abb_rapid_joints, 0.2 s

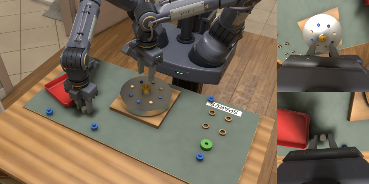R joints -9 54 2 63 -23 68 19, 607 -135 25, 0 0 -100, 0 100 0, 35. L joints -7 36 34 86 -35 79 -152, 457 40 147, 0 0 -100, -37 -93 0, 44. Torso joints 498. Base. Camera 1171 414 822, -63 -36 -69, -49 87 -1
T_ROB_R: MoveAbsJ [-8.6,54.0,2.0,62.8,-23.1,68.5,19.2], vmax, fine, tool0;
T_ROB_R: g_MoveTo 34.9;
T_ROB_L: MoveAbsJ [-6.9,35.7,33.9,86.4,-35.5,79.2,-152.3], vmax, fine, tool0;
T_ROB_L: g_MoveTo 44.4;
Set_torso [497.6];
Set_base [0.0,0.0,0.0];

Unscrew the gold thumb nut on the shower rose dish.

T_ROB_R: MoveAbsJ [-9.2,52.6,2.2,61.6,-22.7,71.1,18.9], vmax, fine, tool0;
Set_base [-0.2,0.0,0.0];
